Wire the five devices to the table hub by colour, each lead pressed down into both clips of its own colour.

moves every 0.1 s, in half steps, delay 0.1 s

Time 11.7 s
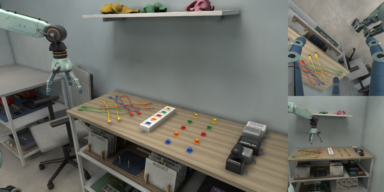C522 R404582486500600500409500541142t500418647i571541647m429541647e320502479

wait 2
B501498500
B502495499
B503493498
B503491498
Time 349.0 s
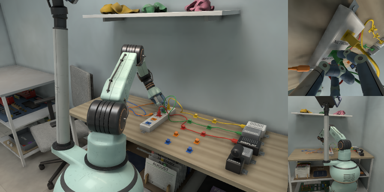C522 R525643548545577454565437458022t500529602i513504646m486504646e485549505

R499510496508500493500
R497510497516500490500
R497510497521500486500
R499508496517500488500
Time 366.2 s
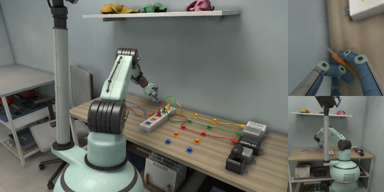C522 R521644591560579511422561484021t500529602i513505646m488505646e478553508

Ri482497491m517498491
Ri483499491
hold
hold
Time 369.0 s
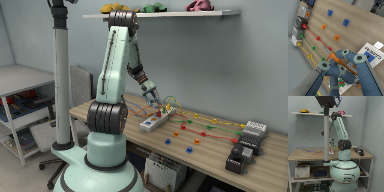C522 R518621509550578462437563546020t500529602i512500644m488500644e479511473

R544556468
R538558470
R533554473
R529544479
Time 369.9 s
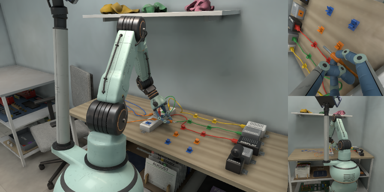C522 R530637500550578462437563546020t500529602i512500644m488500644e487517478

R518510485
R535522473
R547530464500502500500
R554534460499502498500
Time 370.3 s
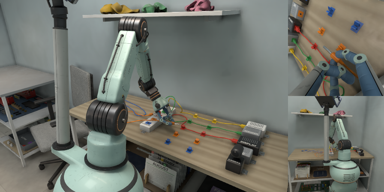C522 R534640497550578462437563546020t500529602i512500644m488500644e489517478

R548532462
R539528467
R528528477
R518528485
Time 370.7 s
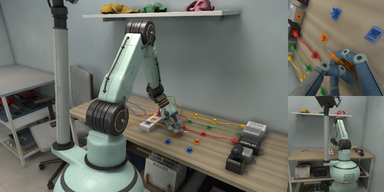C522 R544647489550577461438564546019t500529602i512500644m488500644e497521479

R507524495
R498518501
R495512504
R494510506
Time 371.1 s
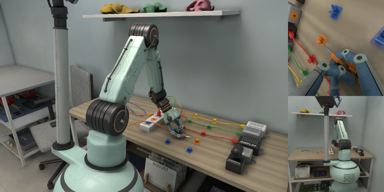C522 R546652487551577461438564546020t500529602i512500644m488500644e499524481

R494512506
R494512506
hold
hold
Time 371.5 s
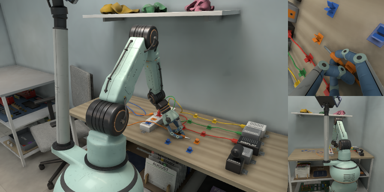C522 R545654488551577461438564546020t500529602i512498643m488498643e499526483

R498504501
hold
hold
R510500492492502488500
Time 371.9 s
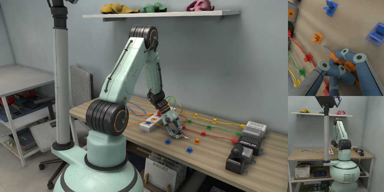C522 R545654489551577461438564546020t500529602i512498643m488498643e499526483

R520496484484504480500
R529488479488502485500t500499500
R539478471t500495503
R545476465t500491507m517499492
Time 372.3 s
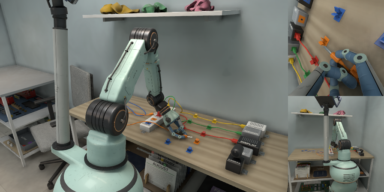C522 R549652485557569455446573542020t500529598i512500644m488500644e500529485

R543478466t500497505
R547486464t500502502i483499491
R554490460t500504498
R557494457
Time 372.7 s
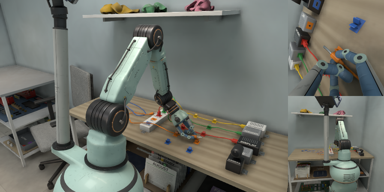C522 R560648477557569455446573542018t500526603i512500644m488500644e504525479

R552498460
R539510471
R523522481
R510522492
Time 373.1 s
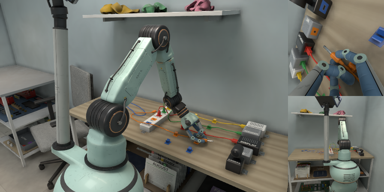C522 R570649470557569455446573542019t500528600i512500644m488500644e510526475

R500516500
R495514504
R493514505
R494512506
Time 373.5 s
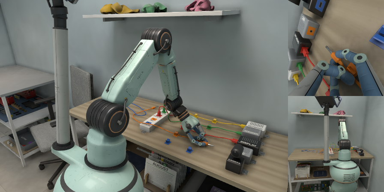C522 R570653470557569455446573542019t500527600i512500644m488500644e512529476

R494512506t500500498
R496510506t500499496
Rt500497496
Rt500496498m517501493
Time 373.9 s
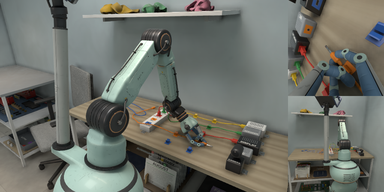C522 R568654471557569456446573542018t500527596i512498643m488498643e512530478

Rt500499500i483502493m517502493
Rt500502504
R506502494
R517500488
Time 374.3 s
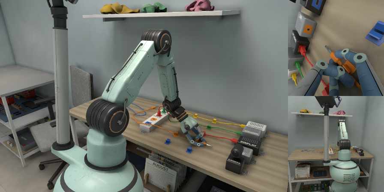C522 R569654471557569455446573542018t500526597i512498643m488498643e512530478

R527496480498500501500t500502507
R536490475499498503500t500502509
R546486467497498503500t500498515i483500492m517500492
R553486458499498504500t500490518m517500492
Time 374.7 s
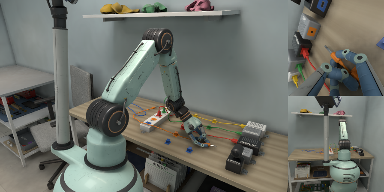C522 R574652467557569456444573541021t500531597i512501644m488500644e514529475

R547490464t500490507
R537488474499500503500t500499498
R524492483498500501500
hold
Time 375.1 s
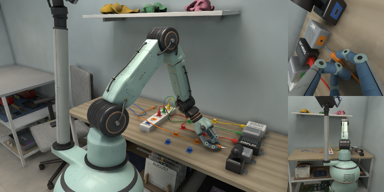C522 R583650460556570455442571540016t500524607i512501644m488500644e518528469

R501500497
hold
hold
R503498497504498505500
R505496496508498510500
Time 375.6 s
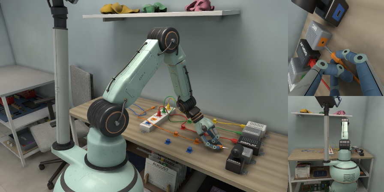C522 R584650459556570455442571540018t500526605i512501644m488501644e519528468

R504496494508498512500
R505498496508498512500
R507496495508498512500
R506496494508498512500
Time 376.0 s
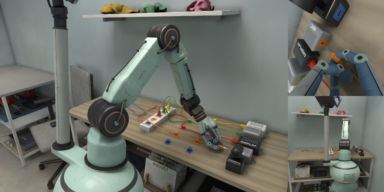C522 R585650458551577461436564543018t500526605i512501644m488501644e519525464

R506498494
R509500495
R510500492
R510500492
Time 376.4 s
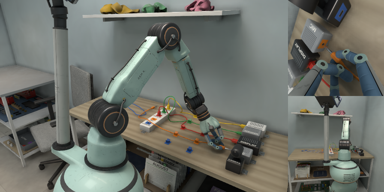C522 R586649457547581464433559545018t500526605i512501644m488501644e519523462

R508500493
R508500493
hold
hold
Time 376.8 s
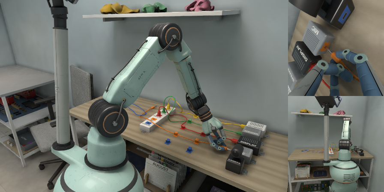C522 R588649456547581464433559545018t500526605i512501644m488501644e520524461

hold
R504500499
R509500495
R510500492
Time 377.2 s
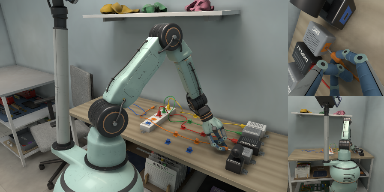C522 R589649455547581464433559545018t500526605i512501644m488501644e520524461

R510500492
R510500492
R512500492
R513502489
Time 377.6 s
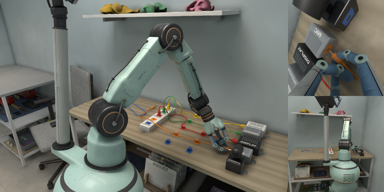C522 R590649454547581464433559545018t500526605i512504644m488504645e521524460

R515502488
hold
hold
hold
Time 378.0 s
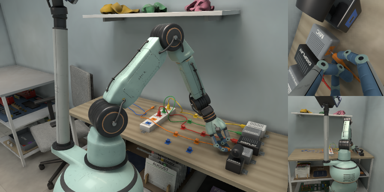C522 R591649454547581464433559545019t500526605i512505644m488504645e522524459

Rt500502498i487496494m513497494
Ri511506499m490506499
Ri510506498m490506498
Ri510506498m490506498
Ri506504501m494504501
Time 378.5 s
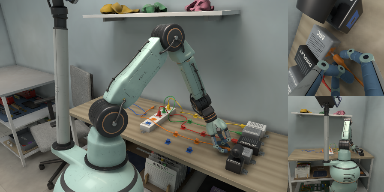C522 R592649453547581464433559545031t500528603i519509642m481509643e522524459

R500500500i500501503m500501503
Ri497499504m503500503
Ri496499503m504499502
Rm503499501
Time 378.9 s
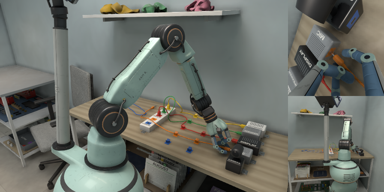C522 R592649453547581464433559545034t500528603i521511646m479511646e522525459

hold
Ri499500500
Rm501500500
hold
R498500501
R489496506499502496500
R481494513499504492500
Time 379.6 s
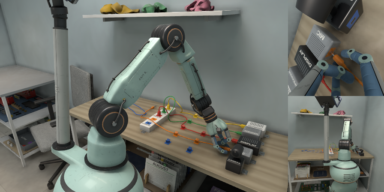C522 R592649453547581464433559545031t500528603i519511647m482510647e522525459

R480494516499504490500
R483494512499504492500
R490498508499502496500
R497500503499500498500
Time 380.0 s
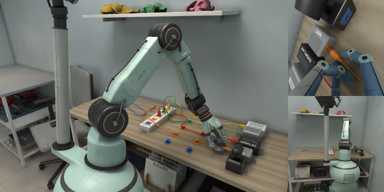C522 R588648455551577462438563546031t500528603i519511647m482510647e520524462

R500500500
hold
Ri491495500m509495500
Ri487492498m513492498
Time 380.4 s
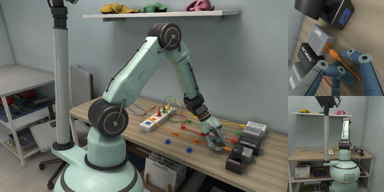C522 R588648456551577462439564546031t500528603i519511647m482510647e519524462

Ri487492497m513493497
Ri490494497m512494496
Ri484492493m517491492
Ri483492492
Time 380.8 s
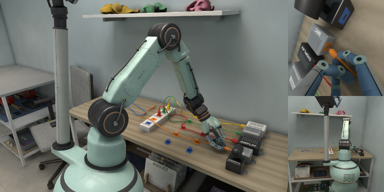C522 R588648456551577462438564546019t500528603i511505647m490505647e519524462

hold
Rm515494492
Rt500500499
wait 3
R505502496
R505504496
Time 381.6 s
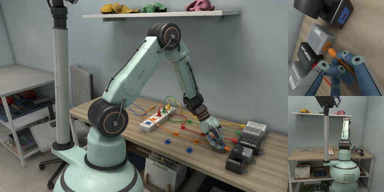C522 R587648456551577462438564546016t500528602i510504647m491503647e519524462

R509504495
R512500492
R513500489
R515500488
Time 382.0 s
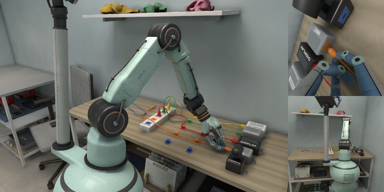C522 R588648456551577462438564546016t500528602i509504647m491504647e519524462

R519500487
R520500484
R520500484
R522502484
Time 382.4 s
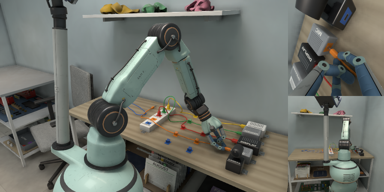C522 R589648455551577462438564546019t500528602i509508648m491508648e520524461

R523502481t500500501
R520502484
R518500485
R520502484
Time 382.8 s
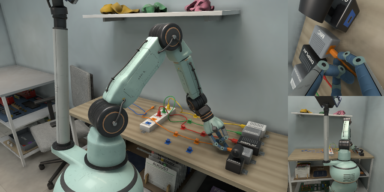C522 R591647454551577462438563546019t500528603i510508648m491507648e520524460

hold
R519504487497502499500
R515504488
R510506492
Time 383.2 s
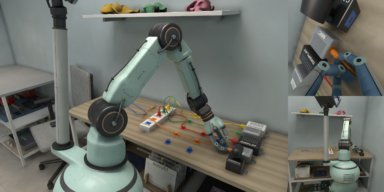C522 R591647454551577462438563546021t500528603i510510648m491509648e521524460

R508506493
R507506495
R507504495
hold
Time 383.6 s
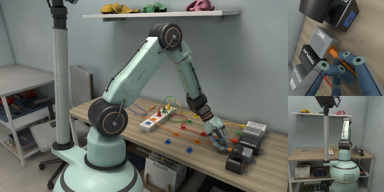C522 R590648454551577462438564546018t500528603i510507648m491507648e521524461

hold
Ri510506500m489506499
Ri510506499m490506499
Rt500500499i511506499m490506499
Ri508504500m491504500
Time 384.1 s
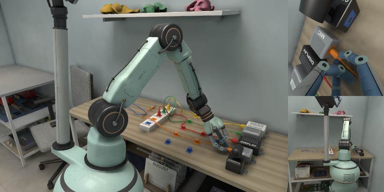C522 R591648454551577461438564546026t500528603i515510647m486510646e521524461

Ri502500500m498501500
Ri498498500m501499501
Rt500500501m503498501
Rm502498500
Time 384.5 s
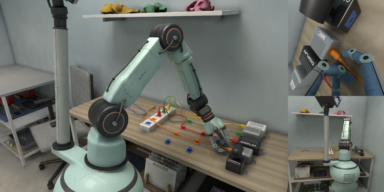C522 R591648453551577461439564546034t500528602i520512647m480512646e521525461

Ri499499500
hold
hold
R498480501
R493460505
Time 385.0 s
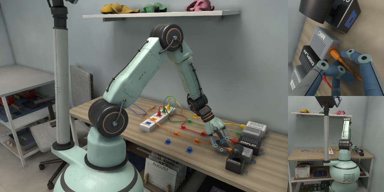C522 R591647453551577461438564546031t500528603i518511647m482511647e521525461

R476454517
R461460529
R457472534
R464484530
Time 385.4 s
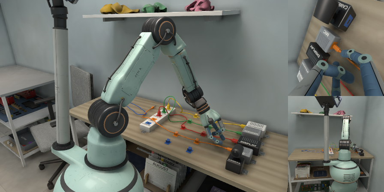C522 R585638458551577461439564546031t500528603i518511647m482511647e514518460

R478492516
R493498505
hold
hold
B499500500
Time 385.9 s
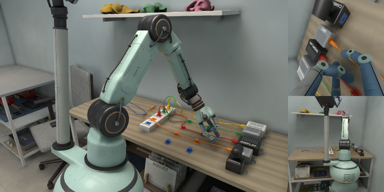C522 R581637461551577461439564546031t500528603i518511647m482511647e510516460

B490500500
B477500499
B467500499
B468499499
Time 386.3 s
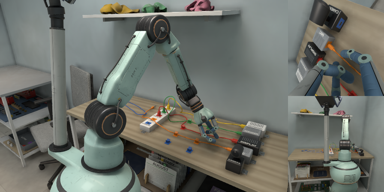C522 R578637456551577461438564546031t500528603i518511647m482511647e507516457

B481499499
hold
hold
hold
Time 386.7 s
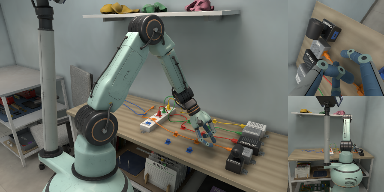C522 R574637449551577461439564546031t500528603i518511647m482511647e502516449

hold
hold
hold
R501496502
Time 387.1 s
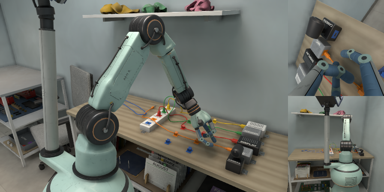C522 R574637450551577461439564546031t500528603i518511647m482511647e502516450

R500472500
R499444503
R487434517502494499500
R474436539502484499500
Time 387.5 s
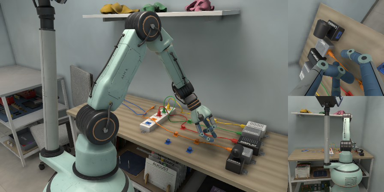C522 R573629450551577462438564546031t500528603i518511647m482511647e499513447

R455454571502470499500
R439472598502458499500
R429480612502450499500
R427480617503446501500
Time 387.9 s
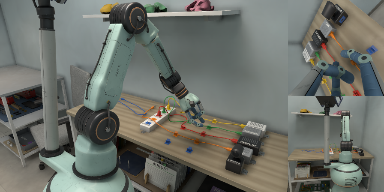C522 R563620468560577477429564530031t500528603i518511647m482511647e487506444

R424484620504444501500
R424488620504444501500
R426490620502444499500
R425494624502444499500
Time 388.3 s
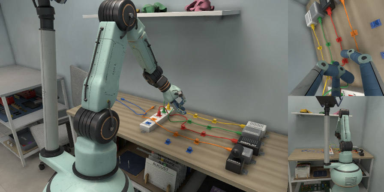C522 R546616495564577505423564500031t500528603i518511647m482511647e478503443

R424498622504446501500
R424500622504448499500
R426502620504450499500
R425502624504450499500
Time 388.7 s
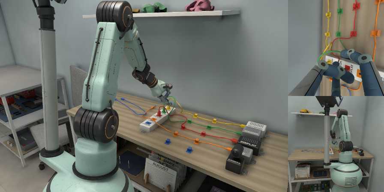C522 R530615521558576530430565471031t500528603i518511647m482511647e475504447

R424506622503452497500
R423512618503456497500
R424522610501460497500
R425536599499462498500
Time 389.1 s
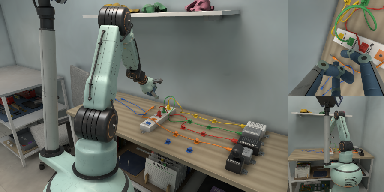C522 R512617548547574549445567451031t500528603i518511647m482510647e474508456

R442554576497470499500
R462568556494478500500
R484576538494486502500
R497578527494492502500
